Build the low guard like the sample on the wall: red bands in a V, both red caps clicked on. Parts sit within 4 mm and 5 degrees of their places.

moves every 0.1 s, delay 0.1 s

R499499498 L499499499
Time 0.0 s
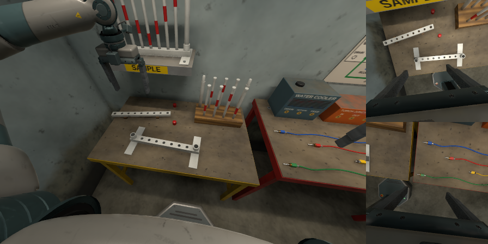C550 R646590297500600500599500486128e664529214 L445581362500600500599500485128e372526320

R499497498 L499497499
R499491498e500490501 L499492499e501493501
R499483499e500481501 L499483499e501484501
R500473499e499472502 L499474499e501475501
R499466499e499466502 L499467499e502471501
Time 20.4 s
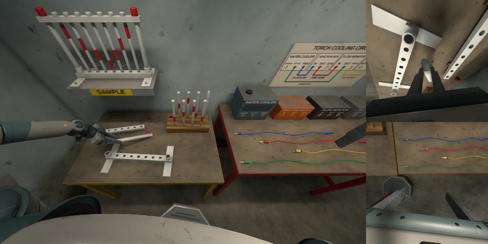C550 R646590297500600500599500486128e665529214 L391681361543587523451501587024e345565286

L501457500490500520500
L500458501489500521500
L499460500489500521500
L499462500488499521500
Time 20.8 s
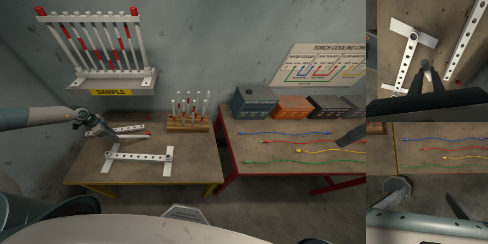C550 R646590297500600500599500486128e665529214 L392668362522597512451500587024e345557288

L499465500488499521500e517489529
L500468500488500521500
L501471499488500521500
L501474499488500521500
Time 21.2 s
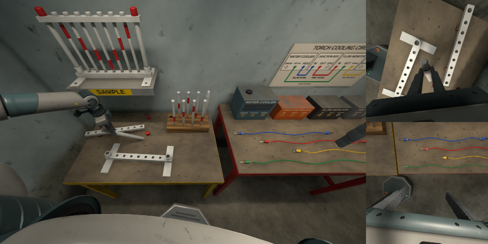C550 R646590297500600500599500486128e665529214 L391658362499600499451500587024e350553297

L500477499488500522500
L500480499488500522500
L499482499487500522500
L500485499488500522500
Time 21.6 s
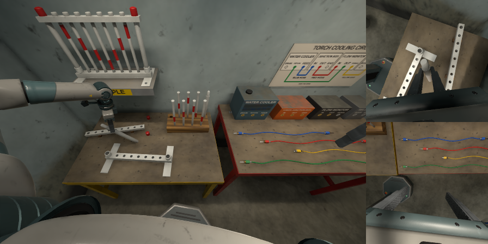C550 R646590297500600500599500486128e665529214 L391651362476596486451500587024e358550309

L500487499488500521500
L501490499490500519500
L500492499492500515500
L501494499495500510500
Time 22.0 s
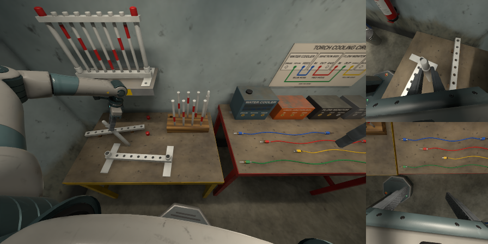C550 R646590297500600500599500486128e665529214 L391648361455586474451500587024e370548322

L500496499
hold
L499498499499500501500
hold
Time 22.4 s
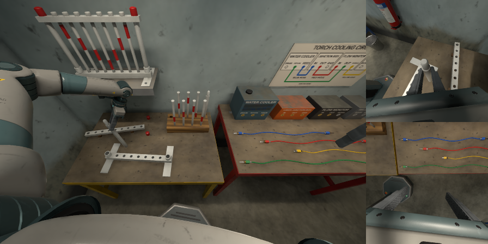C550 R646590297500600500599500486128e665530214 L391647361450582472451500587024e375549326

hold
hold
hold
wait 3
L499499498
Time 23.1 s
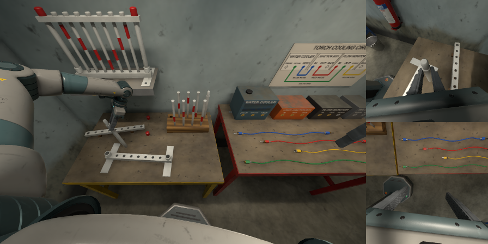C550 R646590297500600500599500486128e665530214 L391647362449581471451500587024e376549327

hold
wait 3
L500492499
L499485499e501490500
L499471499500502500500
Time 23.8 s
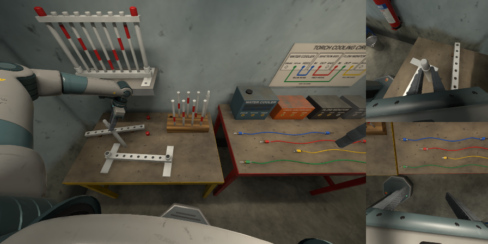C550 R646590297500600500599500486128e665529214 L391647361449581471451500587024e375549326

L497460499500504500500
L495456498500509500500
L491459497500515501500
L488466496500520501500
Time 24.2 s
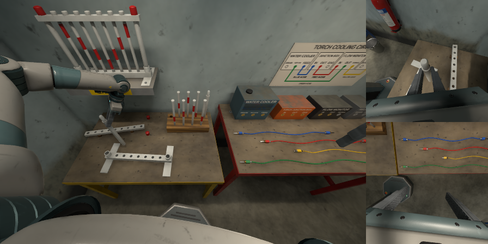C550 R646589297500600500599500486128e664529213 L390637361449581473454500589024e373542324

L486472496500523501500
L485476496499524500500
L486480496499525500500
L486483496499525501500
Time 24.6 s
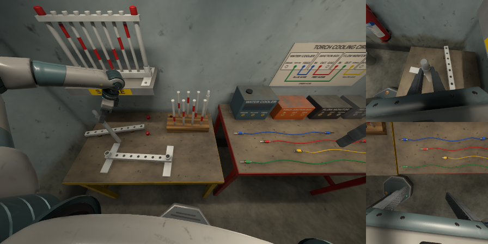C550 R646589297500600500599500486128e665529214 L386627361443581486476499597024e367537318

L487485496500525501500e479493476
L487487497500525501500
L489488497500525500500e477502472
L489490497499525500500e475510469
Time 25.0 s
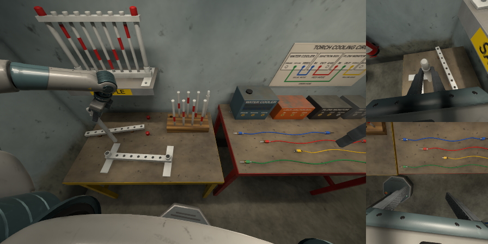C550 R646590297500600500599500486128e665529214 L382623360441581502503500600024e360536310

L490491496499525500500e476514468
L490492496500525501500e476516466
L491492496500525501500e474518462
L491492495500525501500e476517461
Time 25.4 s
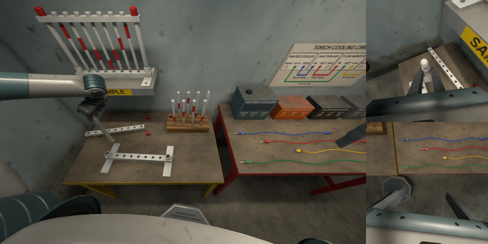C550 R646590297500600500599500486128e665529214 L379621359444581518530500595024e352540299

L492491495500525500500
L493491494500525500500
L493491494501525500500
L494491494501525501500
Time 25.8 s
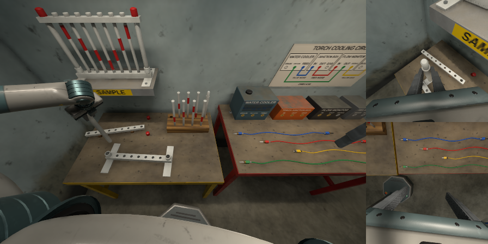C550 R646590297500600500599500486128e665530214 L377619358451581532555500584024e344546286

L494490493501525501500
L495490492500525501500
L496490491500525500500
L496492490501525500500
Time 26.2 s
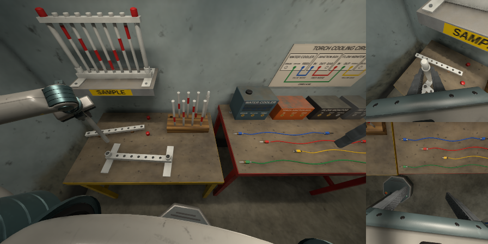C550 R646590297500600500599500486128e665530214 L375617357461580545575500566024e338551270

L497493488501525500500
L498497485501525501500
L498501483501525501500
L499506481501525500500
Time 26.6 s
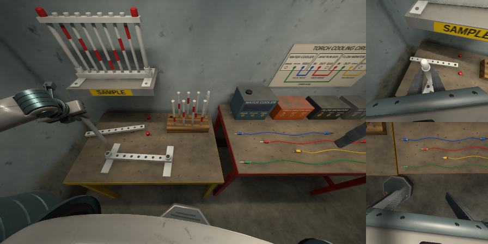C550 R646590297500600500599500486128e665530214 L374615354475580554590500543024e335559253

L499509479501525500500
L500512477500525500500e504519446
L500514477501524501500
L500517479501521501500
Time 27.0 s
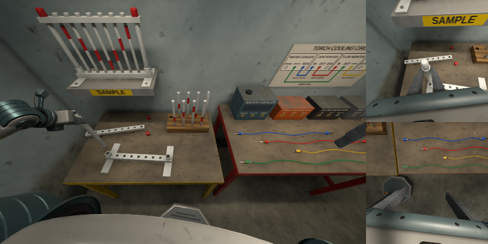C550 R646590297500600500599500486128e665529214 L374619347492580559599500514024e336566232

L499518483501517500500
L500519488500511500500
L500517493
L500512496
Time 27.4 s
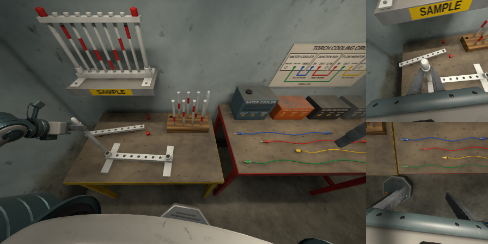C550 R646590297500600500599500486128e665529215 L373624343502580560600500497024e337567224

hold
hold
hold
L500498498501500500500
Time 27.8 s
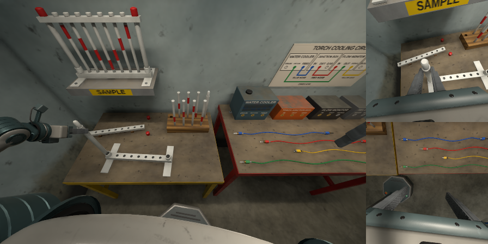C550 R646590297500600500599500486128e665529214 L373627342503580560600500495024e337567224

hold
hold
hold
hold
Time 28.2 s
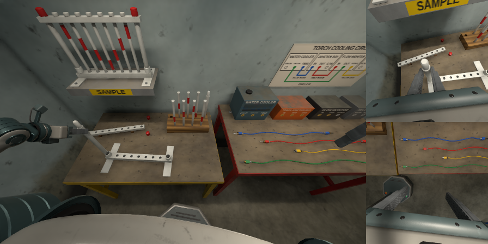C550 R646590297500600500599500486128e665529215 L373627342503580560600500495024e338567223

hold
L501498500
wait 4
L500498499
L500499501
L500501501
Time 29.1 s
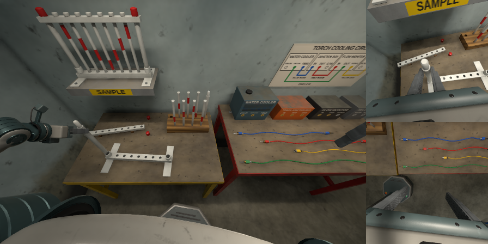C550 R646590297500600500599500486128e665529215 L374627342503580560600500495024e337567224

L501503501e500503503
L501505500
L501505499
L500506499
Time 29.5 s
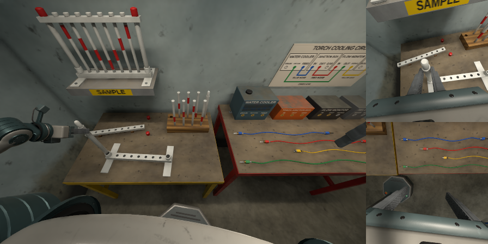C550 R646590297500600500599500486128e665529215 L374629343503580560600500495024e337568225

L500505499
L500505499
L500506498
L500506498
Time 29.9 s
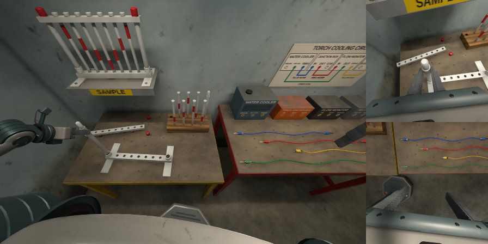C550 R646590297500600500599500486128e665529215 L374631343503580560600500495024e337568225

L500506498
L500504499
hold
hold
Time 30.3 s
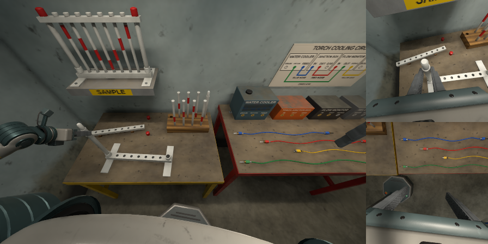C550 R646590297500600500599500486128e665529215 L374633343503580561600500495024e337568225

hold
hold
L500503498
L500508498
L500517497e498493503
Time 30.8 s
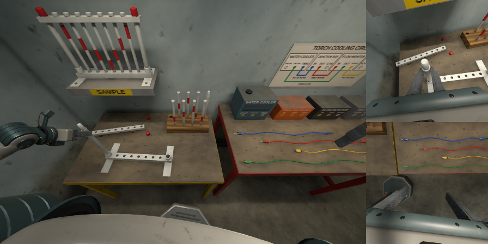C550 R646590297500600500599500486128e665529215 L374634343503580560600500495024e337568225

L500523496501500500500
L500525496
L500522496
L500517497
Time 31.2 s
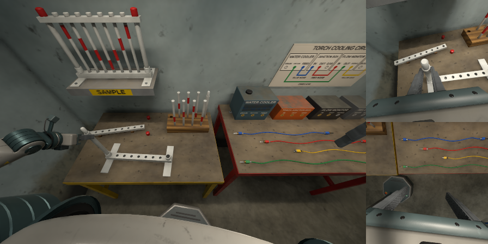C550 R646590297500600500599500486128e665529215 L374642342503579561600500495024e337567226

L500513497
hold
L500503498
hold
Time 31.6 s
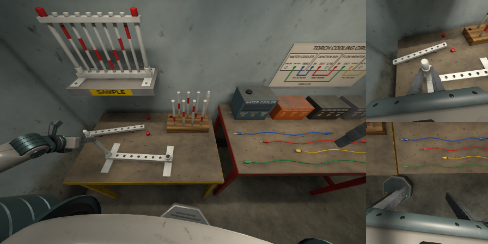C550 R646590297500600500599500486128e665529215 L374646342503579562600500495024e337567227

hold
hold
L501499499499500501515
hold
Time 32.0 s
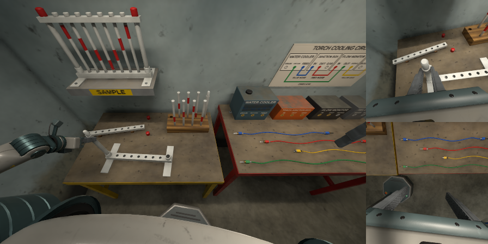C550 R646590297500600500599500486128e665529215 L374646342503579562600500495025e337567227

hold
L500500499500500500500
hold
hold
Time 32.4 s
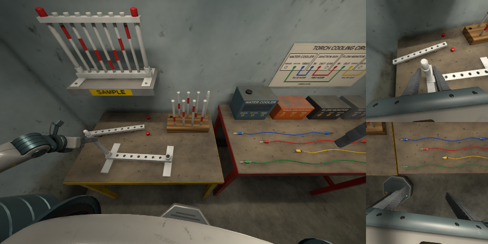C550 R646590297500600500599500486128e665529215 L374646342503579561600501495039e336567228

hold
L499493498
L499485499
L500471499e500495492
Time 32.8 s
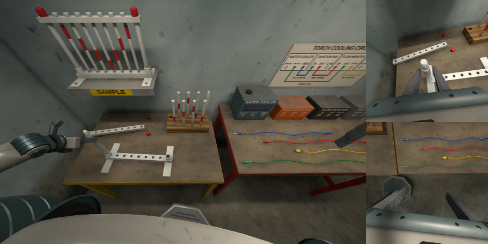C550 R646590297500600500599500486128e665529215 L374645342503579561600500495039e337567228

L500458499e501495491
L500448499e501495489
L501445499e501495492
L505453502499501500500e499495501
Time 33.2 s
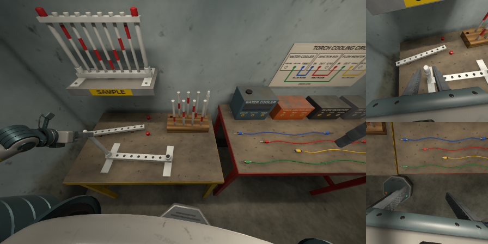C550 R646590297500600500599500486128e665529215 L374633342503579561600500495039e337565225

L512464507499502500500
L524475515497503500500
L538482523496504500500
L550486529495505500500
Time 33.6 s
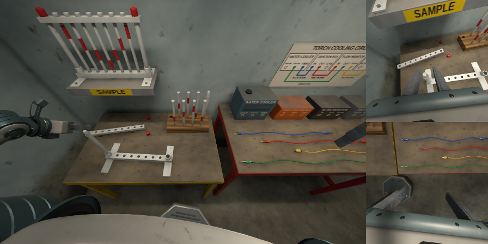C550 R646590298500600500599500486128e665529215 L378622345504580560600500493039e336563228

L558490534494506501503
L562491535493507501500
L565493536493507501500
L566494535493507501500
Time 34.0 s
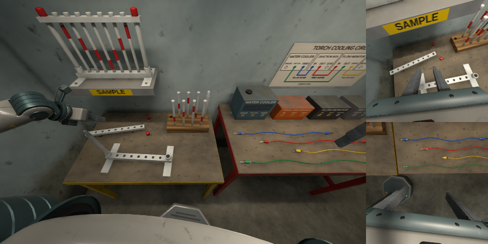C550 R646590297500600500599500486128e665529215 L395619355507584554599500486039e335557251

L567496534494506501500
L567497533495505501500e531474589
L567499533495505501500
L567499532496505501500
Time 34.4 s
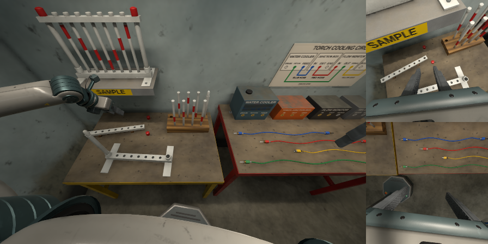C550 R646590297500600500599500486128e665529214 L416618366509588547598500480042e341549280

L568500531496505501500
L568501530496504500500
L568501530497504500500
L568500530497504500500e557487563
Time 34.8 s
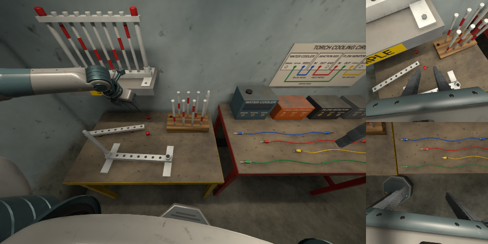C550 R646590297500600500599500486128e665529214 L437618376510590542597500475042e355542304

L569499531498505500503
L569498531498505500500
L568497531498505500500
L567496531498505500500
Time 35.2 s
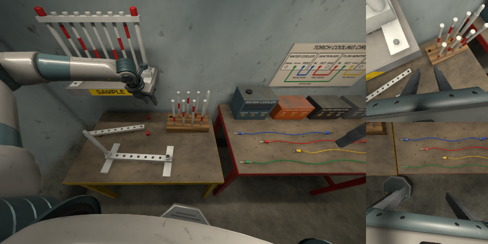C550 R646590297500600500599500486128e664529214 L458618386512591539596500471045e372539323

L567495532499504500500
L567494533499504500500e567497537
L567494533500505500500e568497533
L567493533500505500500
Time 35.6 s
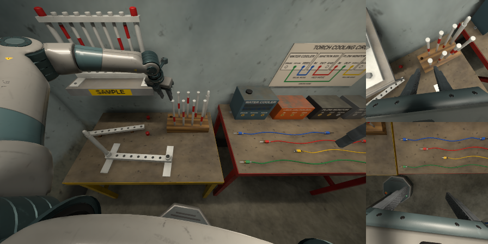C550 R646590297500600500599500486128e664529214 L479617396513592536594500466045e392538336

L566493533501506500500
L566493533501506499500
L566494533501506499500
L567495532502506499500
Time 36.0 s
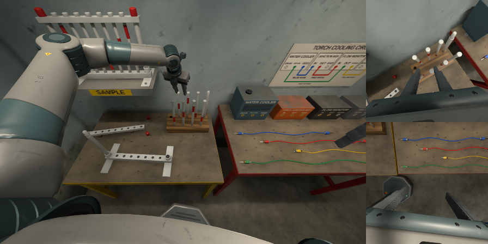C550 R646590297500600500599500485128e664530214 L500616407515593535592500461045e413538345

L568497532503506499500
L568498531503506498500
L568500530504507498500
L566502529504507498500
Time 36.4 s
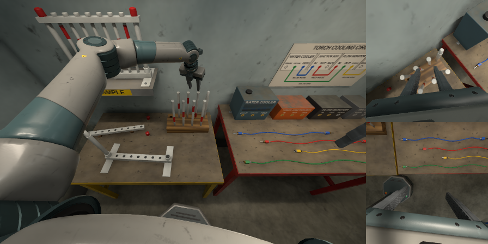C550 R646590297500600500599500486128e664530213 L522615417518592535589500455045e435541349

L563504527504507498500
L552507523
L540508517503504499500
L524511510
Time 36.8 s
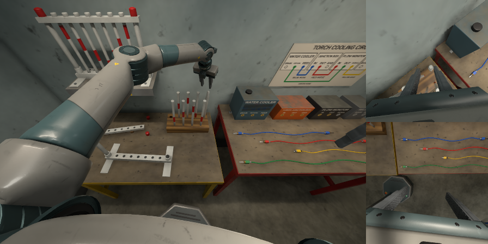C550 R646590297500600500599500485128e664530213 L541617425522591535586500449045e458547348

L511511505
L502509502
hold
L498501500
